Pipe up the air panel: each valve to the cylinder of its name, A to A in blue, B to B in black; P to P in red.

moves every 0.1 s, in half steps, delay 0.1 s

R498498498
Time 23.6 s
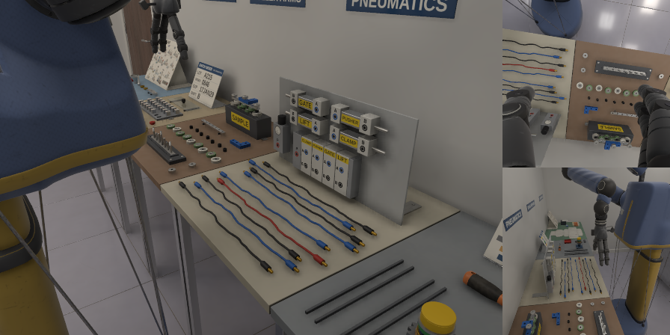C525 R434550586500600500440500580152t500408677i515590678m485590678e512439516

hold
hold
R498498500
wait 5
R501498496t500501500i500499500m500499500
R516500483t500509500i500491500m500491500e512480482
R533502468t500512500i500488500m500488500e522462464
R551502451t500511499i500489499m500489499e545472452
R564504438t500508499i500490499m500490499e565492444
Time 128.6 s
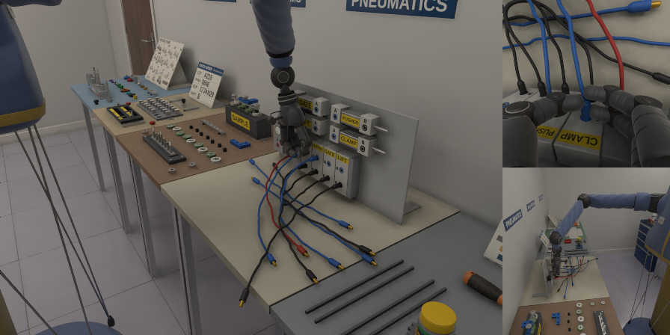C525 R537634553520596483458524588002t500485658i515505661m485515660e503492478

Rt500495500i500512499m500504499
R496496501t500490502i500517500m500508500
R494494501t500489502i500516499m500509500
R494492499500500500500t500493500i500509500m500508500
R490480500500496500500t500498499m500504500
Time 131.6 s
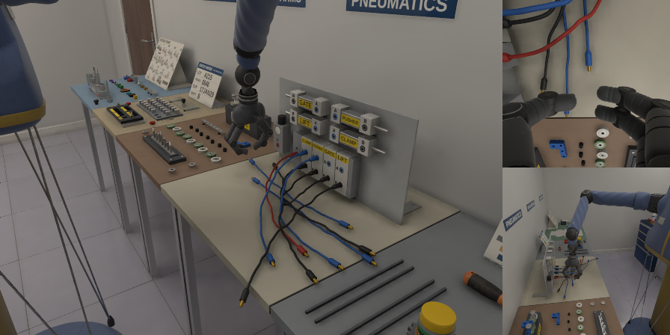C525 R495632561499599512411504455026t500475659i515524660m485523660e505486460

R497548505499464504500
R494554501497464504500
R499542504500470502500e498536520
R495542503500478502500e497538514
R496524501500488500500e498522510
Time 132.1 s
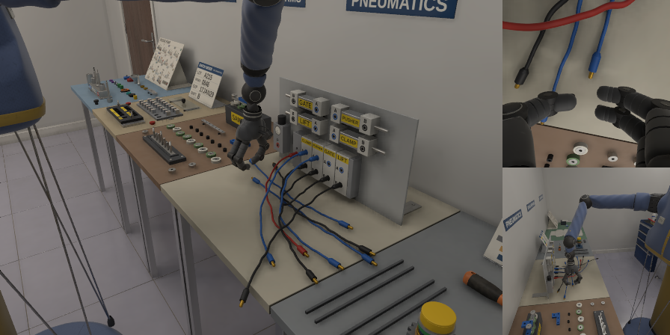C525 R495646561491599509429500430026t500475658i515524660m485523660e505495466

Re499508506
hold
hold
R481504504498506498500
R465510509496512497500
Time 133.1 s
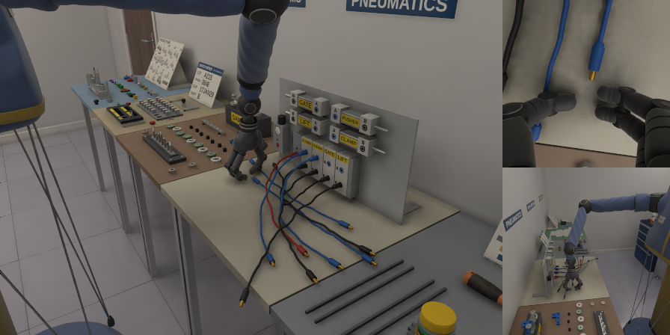C525 R493657564494600506423499436026t500475658i515523660m485523660e503504473

R519496449
R521496437
R528496442e504516433
R529498451e502520441
R522500464e500514461
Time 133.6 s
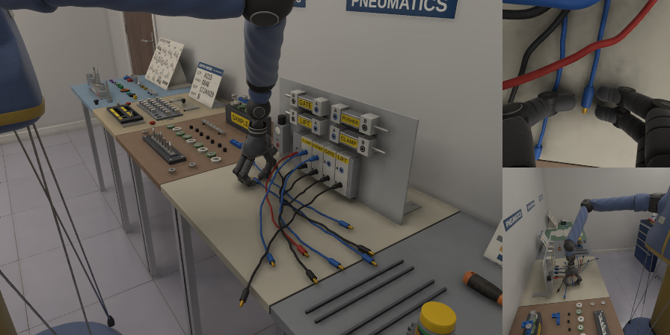C525 R501656551495600506423500436026t500475658i515524660m485523660e504504461

R511498486e499506484
R498502502e499506504
hold
R495500503
Ri500500501
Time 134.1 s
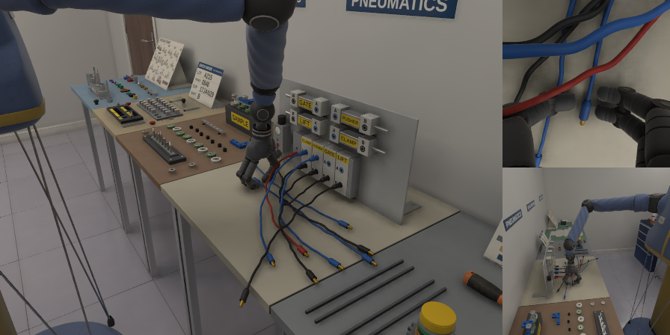C525 R503657548495600506423500436025t500475658i515523659m485523660e504505456

hold
Rt500504500i500497501m500496500
R496502501t500505500i500496501m500495500
Ri500496501m500495500
Rt500504500i500496501m500495500
R496500501i500496501m500495500
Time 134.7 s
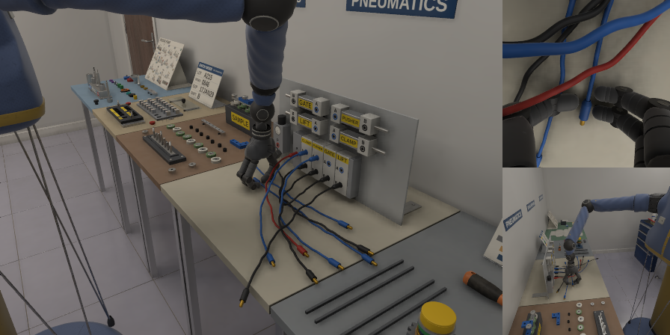C525 R503657548495600506423500436018t500479659i515519659m485519660e504506457

Rt500503500i500496501m500495500
Rt500504500i500496501m500495500
Rt500504500i500496501m500495500
Rt500499500i500496501m500499500
Ri500495500m500500499
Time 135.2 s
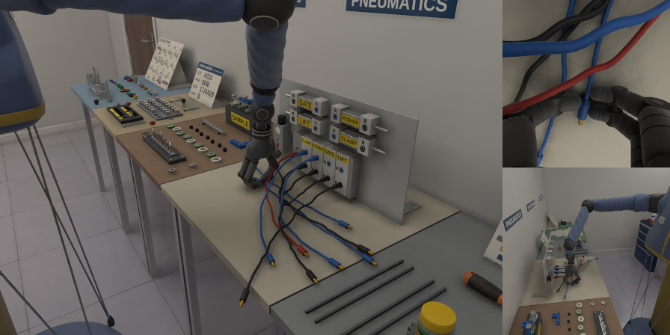C525 R503657548495600506423500436009t500482659i515514660m485513661e504505457

Rt500499499i500495500
Ri500495500
Ri500496501
Ri500496501
Ri500496501
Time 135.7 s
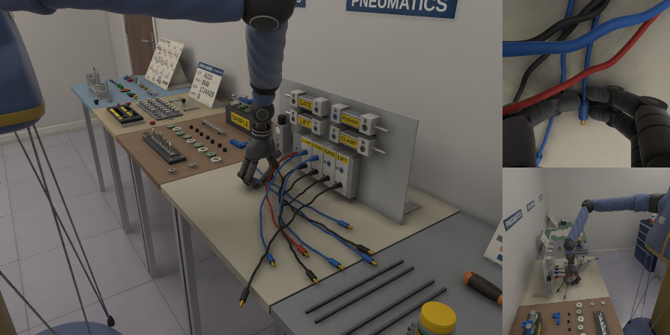C525 R503657548495600506423500436008t500480658i515509660m485514660e504506457

Ri500495500
Rt500503500i500499500m500499500
Rt500507497i500498498m500496498
R498498502t500510496i500495497m500493497
R498484502t500510495m500492496
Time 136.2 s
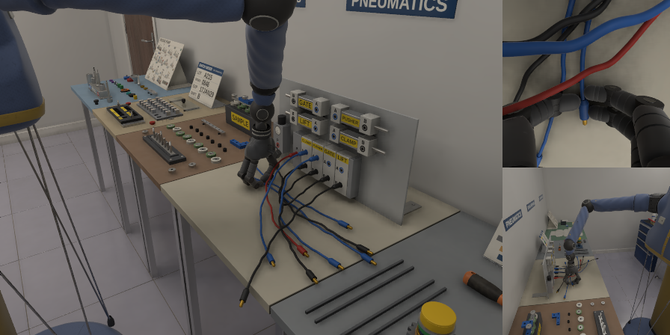C525 R503657548495600506423500436006t500481659i515506660m485514660e504505457

R496466501i500494497
R490442508t500506497i500496498m500494498
R483426515t500504499i500497499m500496499
R472412525t500505498m500495498e503454507
R464408535t500506497i500495497m500494497e501452515
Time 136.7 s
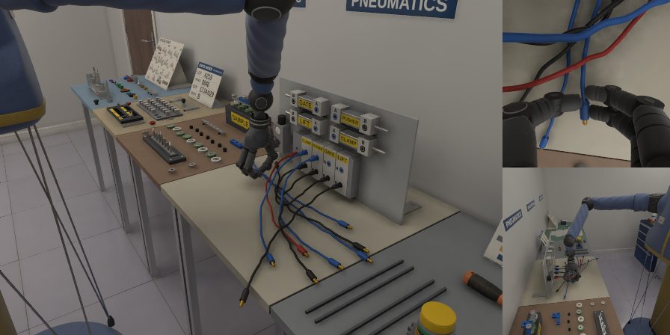C525 R501646550495600507423500436005t500483659i515506660m485514661e505500455

R458406544t500507497m500493497e501454525
R453410548t500508496i500494496e499456533
R451412549t500509496i500493496m500492497e499456535
R451406551t500509495i500492496m500491496
R451412547t500509495
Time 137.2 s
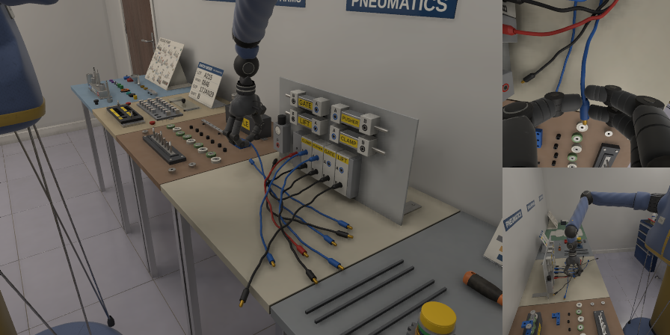C525 R491622562495600507423501436004t500483659i515507661m485514661e505486461

R451412551
R451412549498504500500e491454545
R451410551498510502500e491454543
R453412550497520504500e489458543
R451408551497530504500
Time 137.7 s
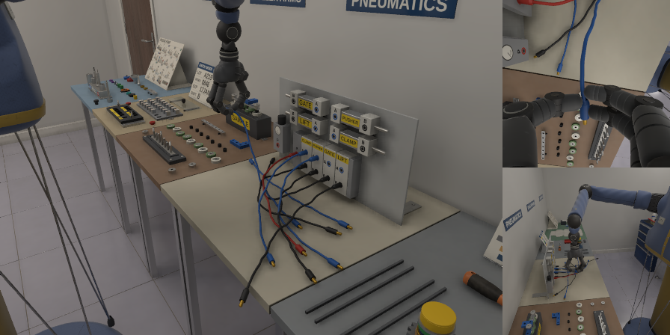C525 R478599575495600506421500439004t500483659i515506661m485513661e503474471

R451412547495534503500
R453412550497534504500e480442547
R453412550497534505500e474424548
R453410548497534505500e475436542
R455410548497534504500e478452536
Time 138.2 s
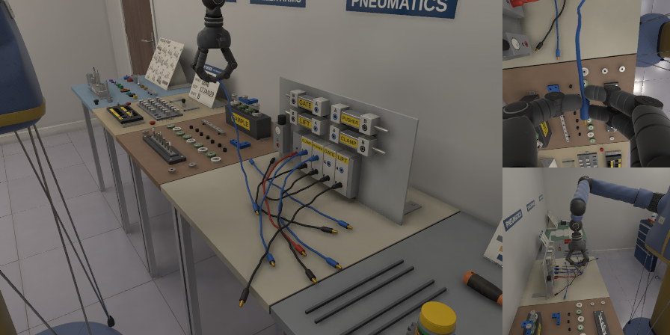C525 R466575588493600506406496466004t500483659i515506661m485513661e498458484

R462414543499534504500e470436535
R483428525499534506500e480444508
R504450499499534506500e498478481
R530498463499534506500e519518449
R549540441501534506500t500508496i500494496m500492496e532544425
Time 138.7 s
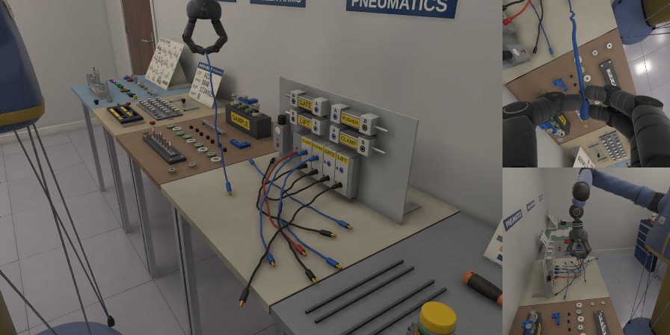C525 R460555596491599507400491498004t500483659i515506661m485513661e493444488

R555560430501532504500e533554419
R554562427501534504500t500505498i500496498m500495498e530556414
R551560431499534504500e525554417
R551558433499534504500e521556419
R551560433501534504500e516552413
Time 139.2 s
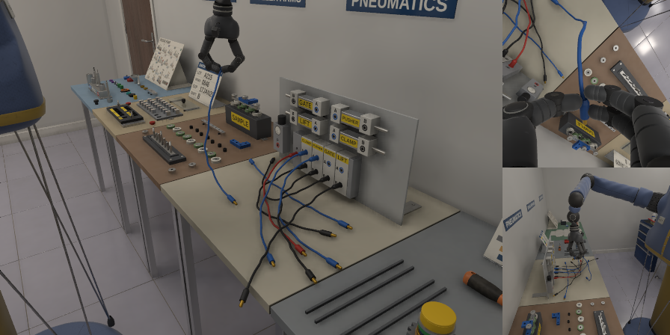C525 R475569578489599511405486529004t500483659i515506661m485513661e500456467

R553560431501534504500
R553558429501534504500e511566408
R555558430504534503500
R553560429504534503500
R553560429502534502500
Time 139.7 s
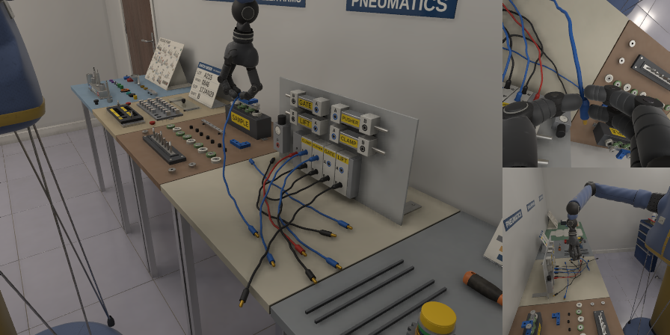C525 R490586559489598516420482557004t500483659i515506661m485514661e503472443

R553558431502534502500
R554556434504534503500e488542418
R560552435504534503500e487536426
R570546437504534501500e485532432
R577538442504528501500t500506497i500495497m500493497e485530442
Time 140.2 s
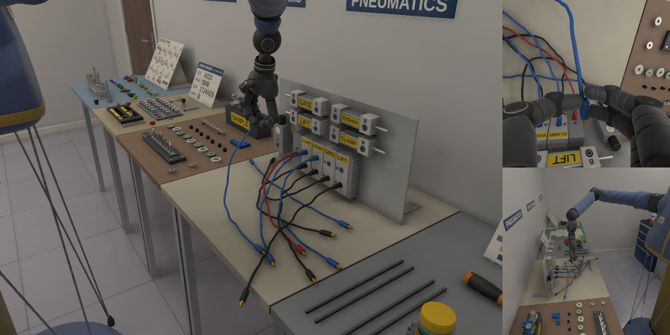C525 R506603540491597521443478579004t500483659i515506661m485514661e501484421

R583534446502520500500t500507496i500494496e489524455
R588530451502510500500i500495497e493516472
R588530457t500506497m500494497
R582544468
R573558480t500507497m500493497
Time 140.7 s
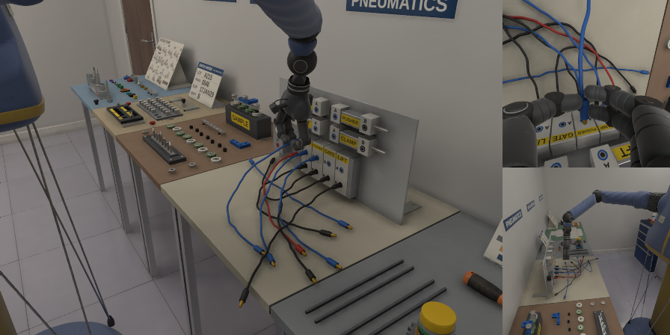C525 R529613526493597525457475587004t500483659i515506661m485513661e498489411

R554560495t500506497m500494497
R536560505t500507497m500493497
R518550512t500508496i500494496e511524537
R508536512t500509495i500493496m500492496
R503516507m500491496
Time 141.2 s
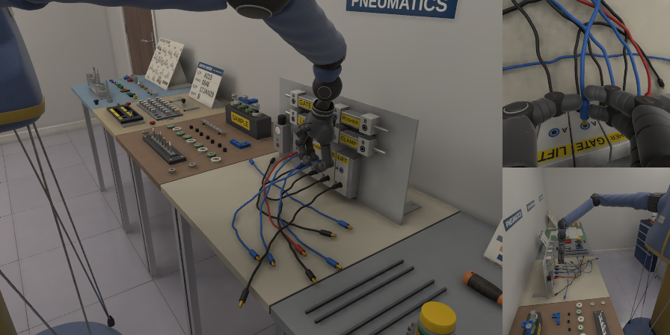C525 R544630524493597524457475587004t500483659i515506661m485513661e500496419

Rm500492496
R496496501t500506497i500496497m500494497
hold
hold
hold
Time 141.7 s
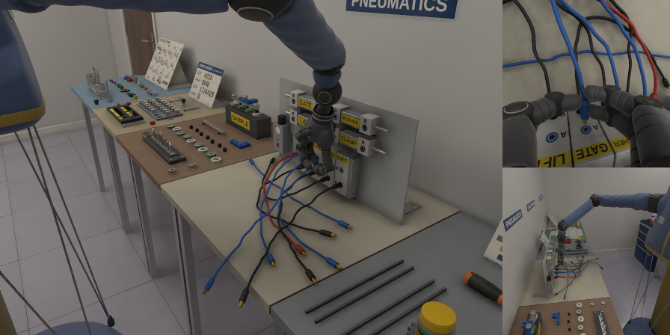C525 R544632525494597524456475587004t500483659i515506661m485513661e501497420

hold
hold
hold
hold
hold
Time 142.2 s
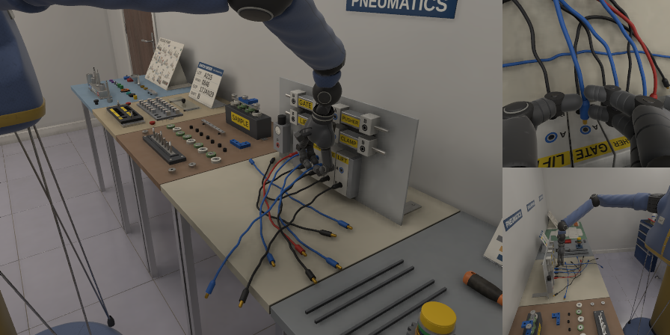C525 R544632525494597524456475587004t500483659i515506661m485513661e501497420

hold
hold
hold
hold
hold
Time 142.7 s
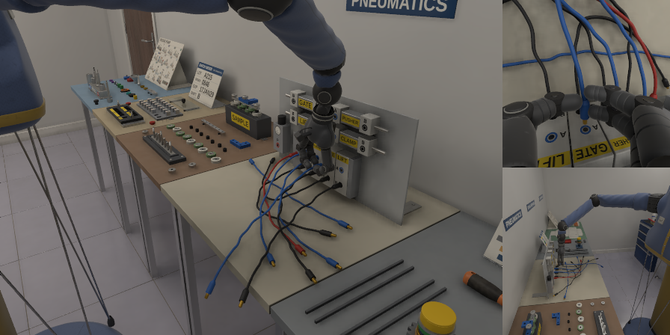C525 R544632525494597524456475587004t500483659i515506661m485513661e501497420

hold
hold
hold
hold
hold
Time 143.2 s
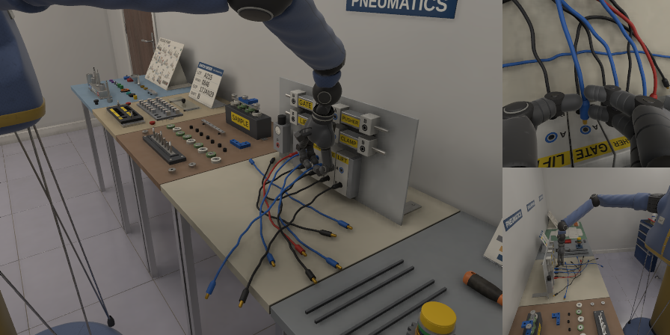C525 R544632525494597524456475587004t500483659i515506661m485513661e501497420

hold
hold
hold
R505498505500500498500
R510498510
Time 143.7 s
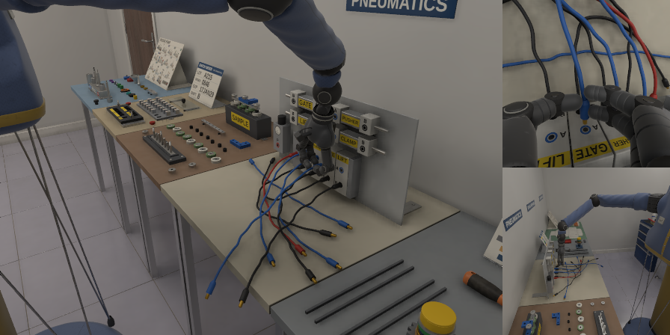C525 R544632525494597524456475587004t500483659i515506661m485513661e501497420

R512498511500500498500
R511498508500498498500
R507500507
R503502507500500498500
R503502505
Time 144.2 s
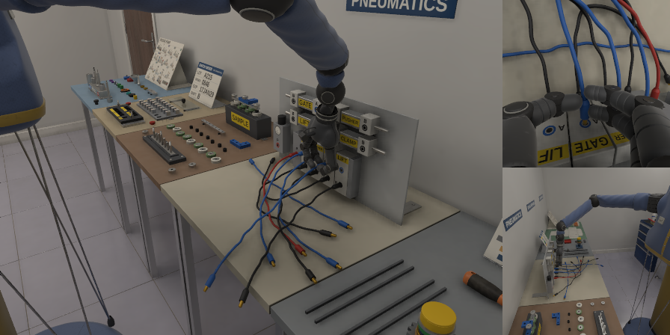C525 R548633527495597525455475586004t500483659i515506661m485513661e501498423

R503502505
R503498505
R505496505
Ri500495497
Rt500507496i500494497m500493497
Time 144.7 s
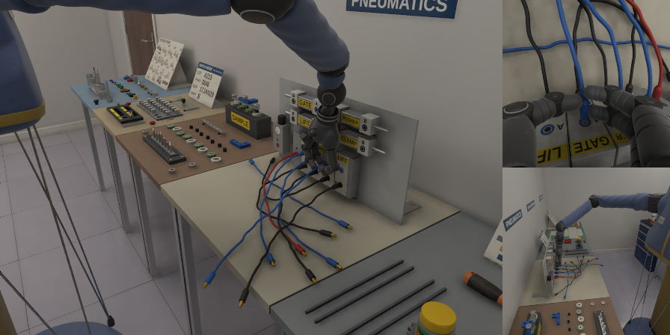C525 R549633528495597525455476586004t500483659i515506661m485513661e502499424

Rt500508495i500494496m500492496
Rt500509495i500493496m500491496
Rt500511494i500491495m500489495
R500496502500498498500t500516490i500487492m500485492
Rt500517490
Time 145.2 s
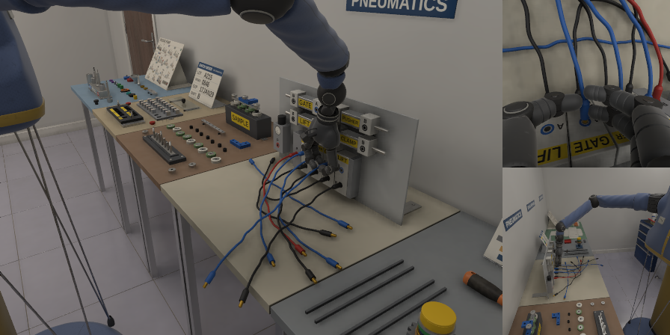C525 R549634528496597525455476586003t500483659i515505661m485513661e502499425

R502494502501496496500m500485492
R505494505501494496500t500517490i500488492
R509494508
R512494511
R514494513
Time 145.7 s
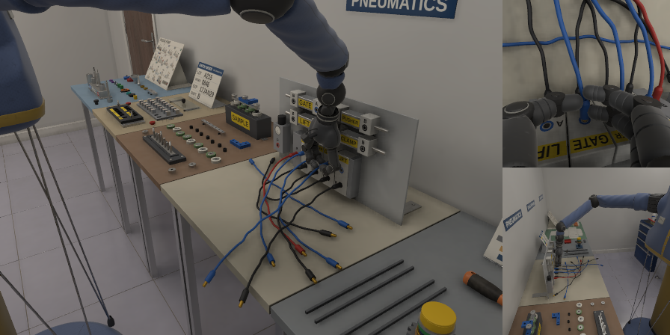C525 R550634528497597525452476584002t500484659i515504660m485513661e502498424

R516492513
R517492516
R514494513
hold
hold
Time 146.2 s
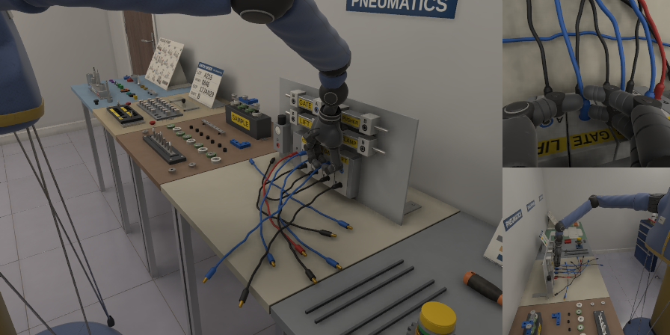C525 R551633529497597525452476585002t500484659i515504660m485513661e502499426

R507494507
R501494504
R498494502
R494496501
hold
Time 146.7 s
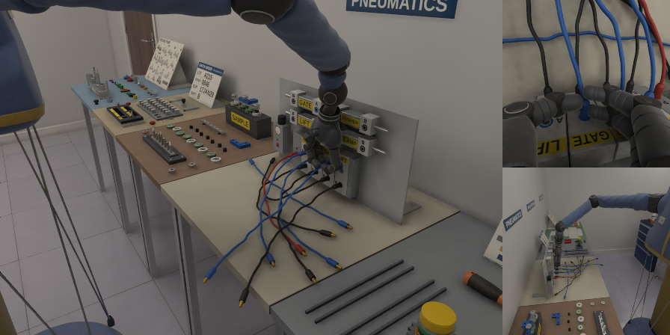C525 R551633529497597525452476585002t500484659i515504660m485513661e502499425

hold
hold
Ri500487492m500484492
Rt500516490i500488492m500485492
Rt500510494i500496496m500492495
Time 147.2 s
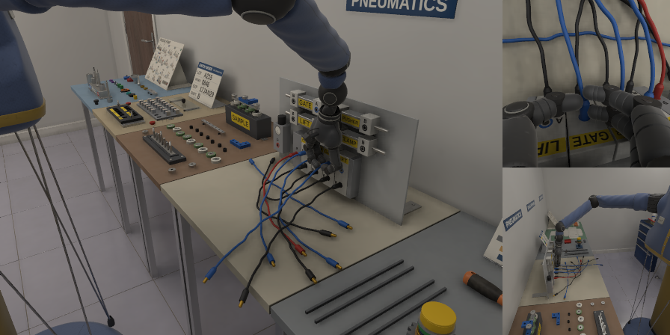C525 R551633529497597526452476584002t500484659i515504660m485513661e502499425

R498498502t500499498i500510499m500503498
R496498501t500492500i500518500m500510499
Rt500491500i500518500m500511499
R496494499t500491501
R495490497t500496500i500505500m500503500
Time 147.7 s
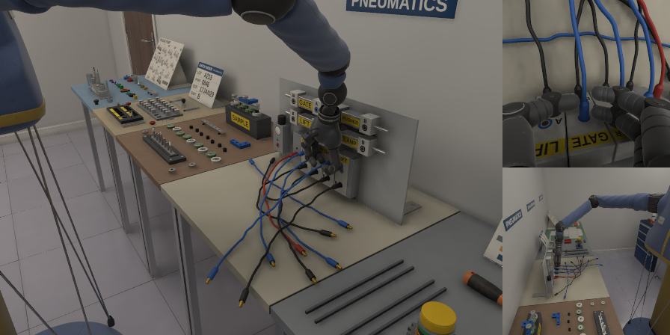C525 R551634529497597526452476584019t500478658i515519660m485520660e502499425

R492476490500496498500t500499500e501486494
R485462483498490498500t500501500i500499500
R469448473496482499500
R448444465494472499500
R426444460495466497500
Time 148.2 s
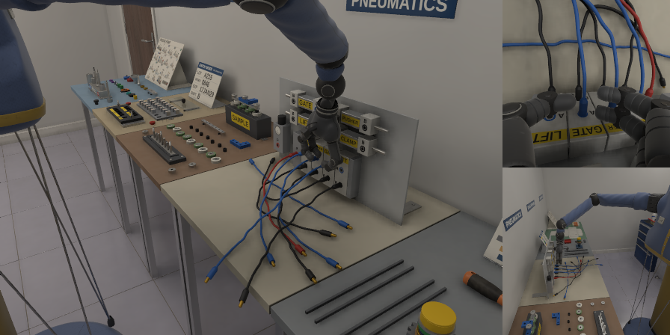C525 R547627526496597524446478581026t500475659i515524660m485523660e501494420

R411454467495462497500
R403474496492460498500e500478502
R402496531492460498500e511486537
R412516560493462496500e518498569
R423526574495462497500e521506586
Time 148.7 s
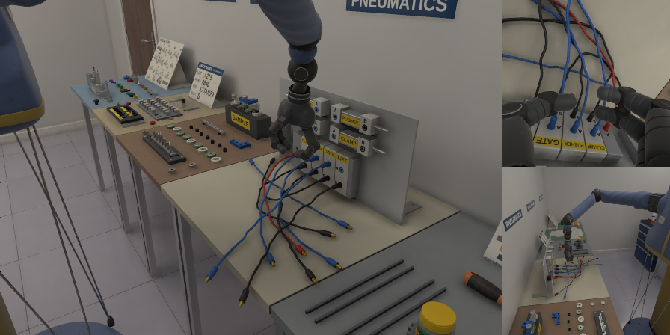C525 R525618522493598517420484558026t500475659i515523660m485523660e500486416

R428530583495460497500e522508601
R430536582495462495500e519510604
R432534582497462493500
R434530584497462493500
R432532582497462493500
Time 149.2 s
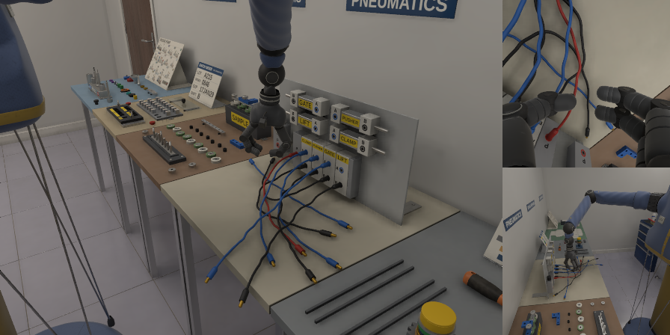C525 R506627544492599510404490527026t500475659i515523660m485523660e505488442

R434534584497462493500e501518613
R438534583499464494500e496516609
R444534584499464494500e492520611
R463538588500462492500
R486542589502464492500
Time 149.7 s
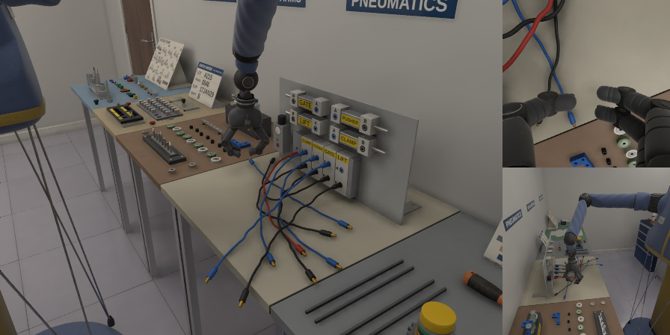C525 R490637567495600505400496492026t500475659i515523660m485523660e504492473

R515538577501472494500
R537534559501482496500e483520564
R543524541500492498500
R536514526502498498500
R520506512
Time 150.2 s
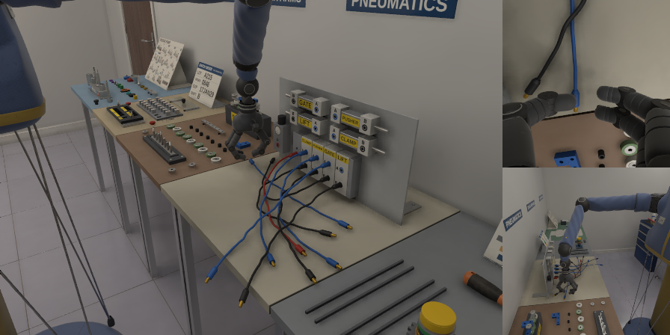C525 R495648585498600504405499470026t500475659i515523660m485523660e499497494

hold
hold
hold
R498516500500496498500t500505500i500495500m500496500
R498536498500494498500
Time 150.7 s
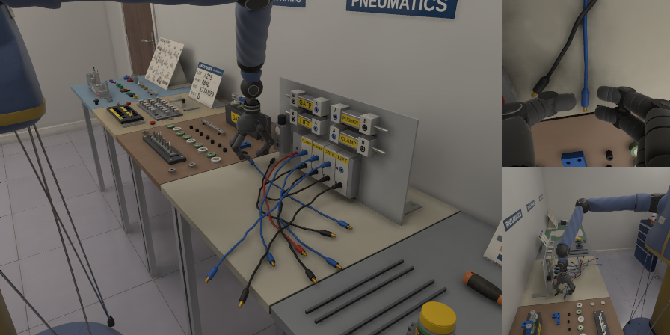C525 R498649587498600505405500470026t500475659i515523660m485523660e499499495

R496540497500496500500i500495500m500496500
R498528500t500503500i500495500m500496500
R498512500t500503500i500495500m500496500
R496502499t500503500i500495500m500496500
Rt500504500i500496501m500496501
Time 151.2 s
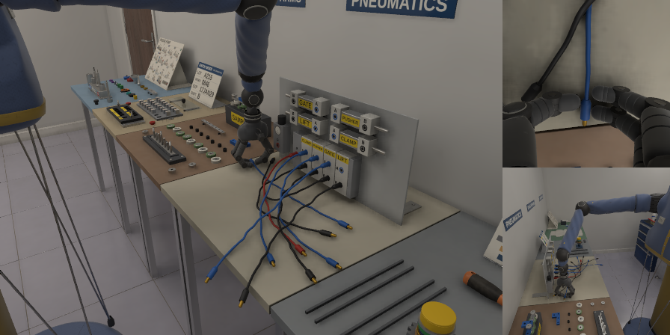C525 R498657587498600505406500467013t500481659i515516660m485517660e498504496

Rt500501500i500496501m500495501
Rt500498500i500495501m500501500
Ri500495500
Ri500495500
Ri500495500
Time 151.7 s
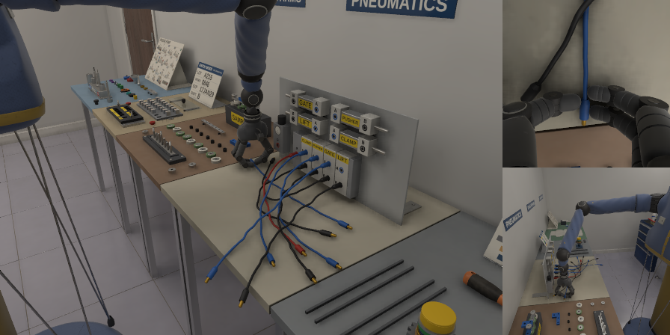C525 R498657587499600505406500467010t500481659i515510660m485516660e498504496

Ri500495500
Ri500495500
Rt500505498i500499499m500497499
Rt500508496i500497497m500494497
Rt500511495i500495496m500492496
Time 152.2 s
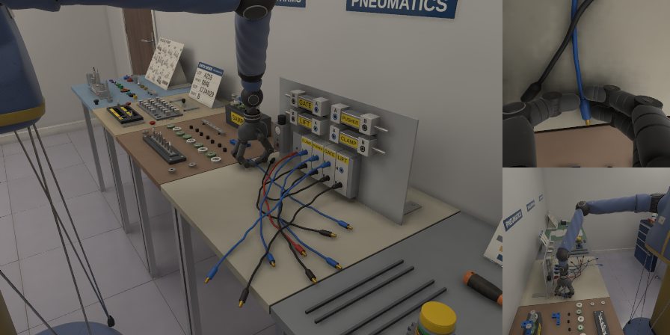C525 R498657587499600505406500467008t500480659i515505660m485517660e498504496

R496496499
R496482499
R496464499t500507497i500495498m500493498
R493440503t500504499i500497499m500495499e505466497
R489422506m500496499e505452497
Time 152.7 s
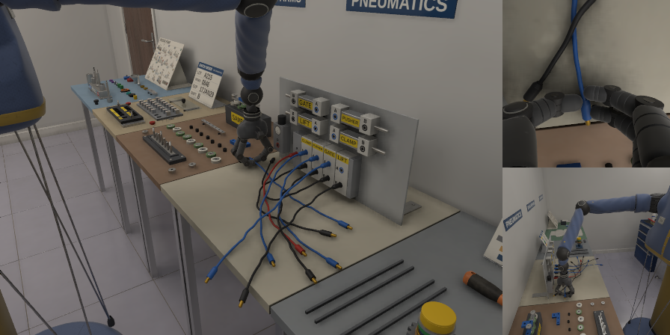C525 R498654586499600505406500467005t500483658i515506659m485516660e499502495

R478408508t500505498m500495498e505446495
R472398508t500506497i500495497m500494497
R467394512t500507497m500493497
R465396511t500508496i500494496e498440500
R462394515i500493496m500492496e495438503
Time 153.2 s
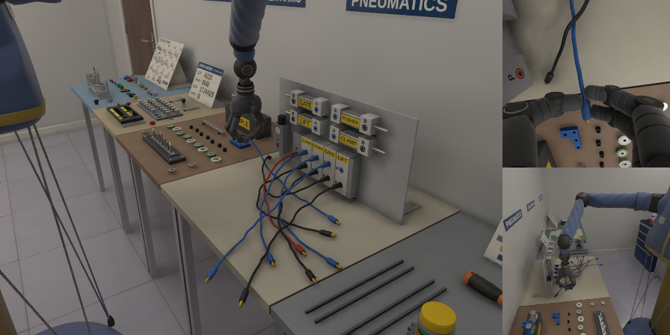C525 R492630588499600506406501467005t500483659i515506660m485516661e500486492

R460396514t500509495m500491496e493440505
R460396514e491442506
R462392515i500493496e491442502
R460396514498502502500e489442504
R460394514498508502500
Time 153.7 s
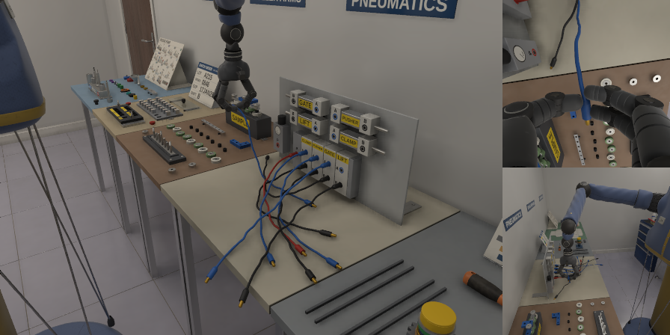C525 R483602592499600506406501467004t500484658i515506660m485516661e498469491

R458396514497516504500
R458398516497524504500
R456400517497528505500e486456509
R451400519497528505500e483454513
R445404521497526505500e480452516
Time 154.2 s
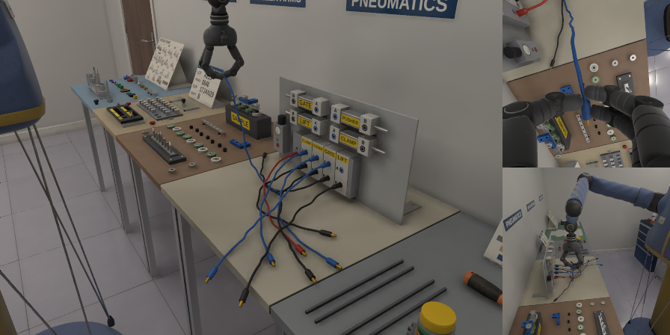C525 R472574596497600505401498483004t500484658i515506660m485516661e495454492

R441412518497526505500e472432519
R456430497497528505500e480440496
R475452472499528506500e499472465
R513496446501528506500
R543536429501526506500
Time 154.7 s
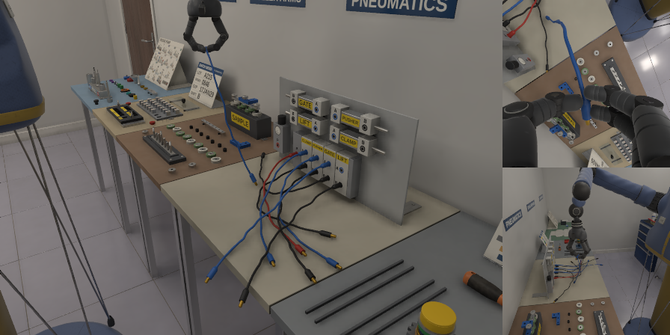C525 R460554597494600505401494509004t500484658i515506660m485516661e490439490

R559554422499528506500
R558556426499528504500t500506497i500495497m500493497e531550421
R553554429499528504500t500504498i500497498m500495498e525544417
R549552428501526504500e522546415
R551550429501526504500i500496498e518548412
